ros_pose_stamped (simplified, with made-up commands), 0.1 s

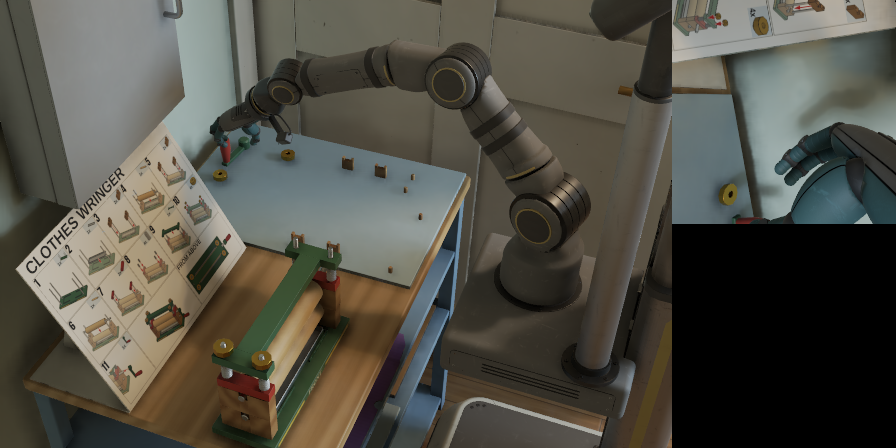R 666 -80 154, 16 -39 -91, 93 37 0, 42, tips 12 12 104, 17 66 105, 3 67 106. Base. Camera -86 1260 1249, 29 -70 -65, -93 -37 -1
pose: {position: {x: 0.6657, y: -0.0805, z: 0.1538}, orientation: {x: 0.550, y: 0.806, z: -0.121, w: 0.181}}
gripper: {position: 0.0421}
thumb: {thumb_x: 0.0122, thumb_y: 0.0118, thumb_z: 0.1042}
index: {index_x: 0.0174, index_y: 0.0663, index_z: 0.1050}
middle: {middle_x: 0.0032, middle_y: 0.0665, middle_z: 0.1056}
base: {forward: 0.0000, left: 0.0000, turn_left: 0.000}

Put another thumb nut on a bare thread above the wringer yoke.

pose: {position: {x: 0.7092, y: -0.1016, z: 0.0995}, orientation: {x: 0.539, y: 0.812, z: -0.118, w: 0.189}}
gripper: {position: 0.0423}
thumb: {thumb_x: 0.0119, thumb_y: 0.0112, thumb_z: 0.1042}
index: {index_x: 0.0174, index_y: 0.0665, index_z: 0.1050}
base: {forward: 0.0000, left: -0.0003, turn_left: 0.000}
